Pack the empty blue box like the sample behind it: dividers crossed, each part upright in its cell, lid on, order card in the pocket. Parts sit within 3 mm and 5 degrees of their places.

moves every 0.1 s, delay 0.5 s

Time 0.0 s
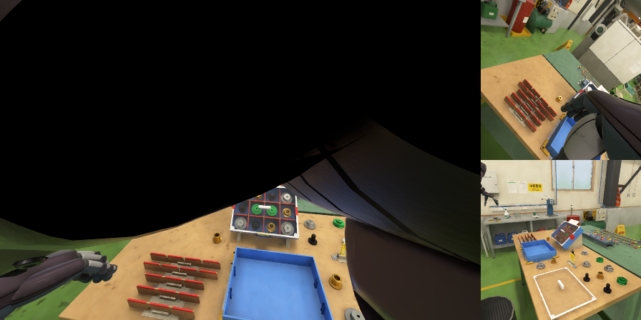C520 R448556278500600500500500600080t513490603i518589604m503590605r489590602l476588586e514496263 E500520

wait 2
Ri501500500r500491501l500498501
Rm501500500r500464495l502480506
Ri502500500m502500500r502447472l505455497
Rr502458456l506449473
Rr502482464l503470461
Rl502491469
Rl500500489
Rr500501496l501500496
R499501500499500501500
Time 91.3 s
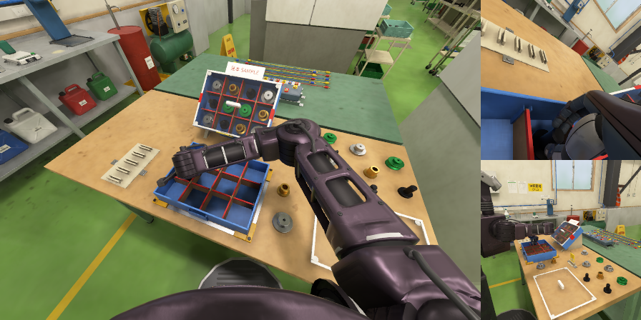C552 R453619335495599509453490588021t513522604i520555605m505556605r492534548l482534543e533562314 E500552

R552487496501503499500e546488501
R558491496500503499500r500500502e551482498
R560495495500503499500e554476495
R559496495500503499500e553480491
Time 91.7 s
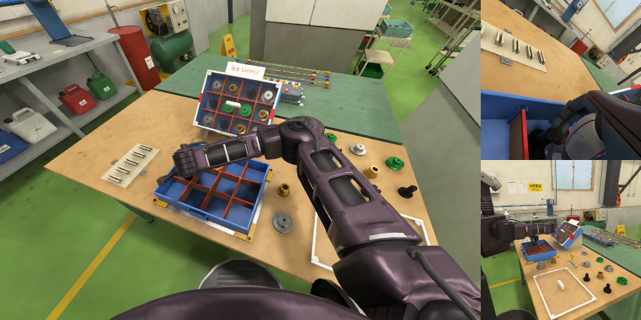C552 R458614334495599509454490588033t513517605i520563606m506563606r492534553l482533548e537560314 E500552

R560497496500503499500e556488485
R559496499500503499500e556492480
R559497502500503499500e555492475
R558497507500504499500e554494471
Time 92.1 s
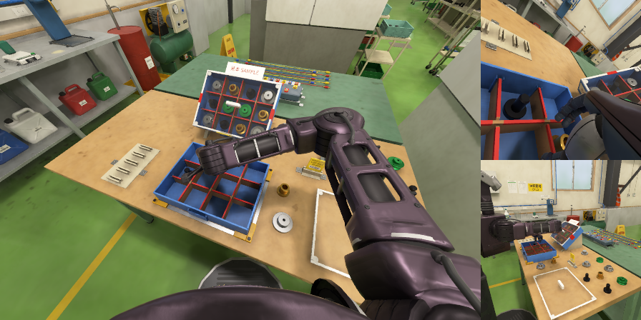C552 R480610333496599511458489590044t512511604i520568606m505568605r492534555l482533550e555553314 E500552

R557496513500504499500e551499467
R555496520500504499500e544497467
R553497526500503499500
R549496531500503499500
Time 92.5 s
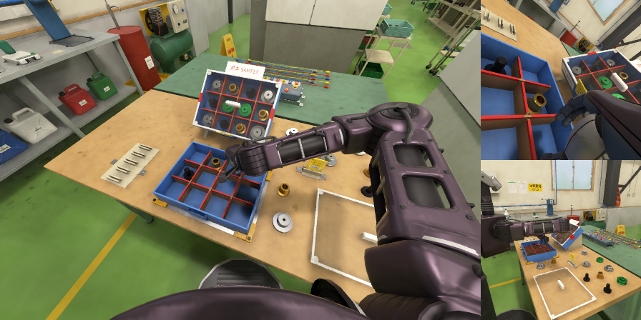C552 R501609333497599511461489591044t512511604i520568606m505568605r492534555l482533550e577549306 E500552

R545496536500503499500
R541495541501504499500
R537496545501504499500
R534496548501503499500e495494505
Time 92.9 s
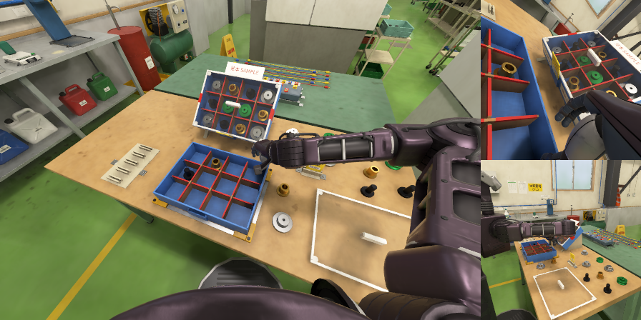C552 R526608342498599511465489593044t512511604i520568606m505568605r492534555l482533550e594548294 E500552

R532496550501503499500e489492511
R530495550501503499500
R530497550501503499500
R530499550501503499500
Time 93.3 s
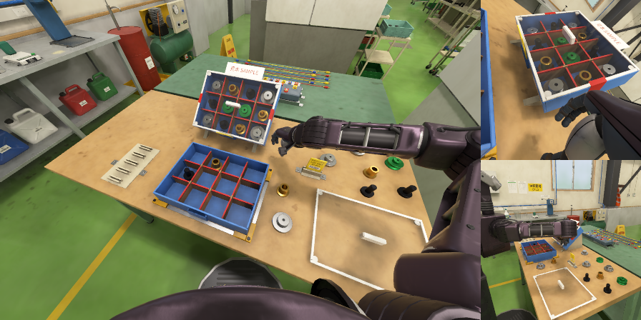C552 R540607356500599511469489595044t512511604i520568606m505568605r492534555l482533550e599546289 E500552

R527507544501503499500
R520516535501503499500
R513524523
R506526511
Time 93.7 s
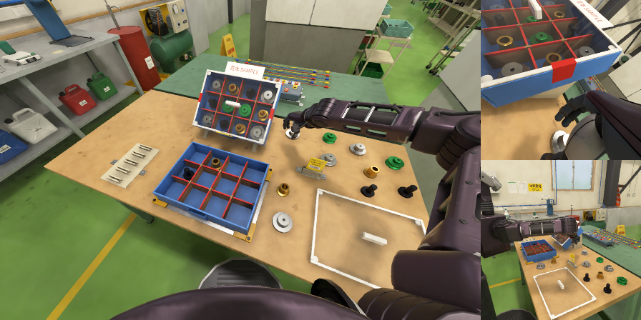C552 R553605376501599512473489596044t512511604i520568606m505568605r492534555l482533550e594543294 E500552

R501520503
R499511500
hold
hold
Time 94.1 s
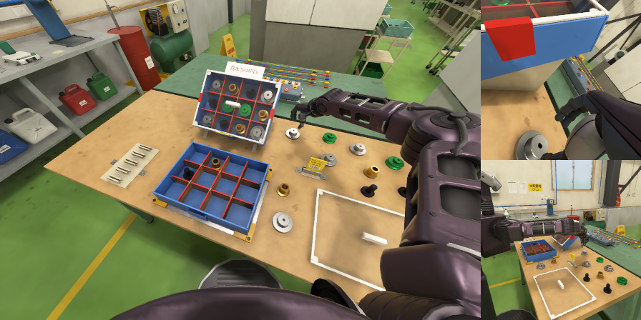C552 R563612391502599512476489596044t512511604i520568606m505568605r492534555l482533550e585550301 E500552

hold
hold
hold
R498498498
